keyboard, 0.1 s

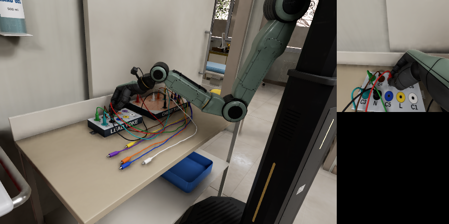R -206 362 812, -43 81 -40, -62 6 78, 1, tips 18 44 148, 21 73 151, 8 54 75, -13 51 67. Base. Camera 424, 4 40 92, 100 -9 0

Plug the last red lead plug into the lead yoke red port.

> d4 r7 w1 i1 q1 z4 thumb 0 -4 0 index 0 5 -1 middle 0 0 1
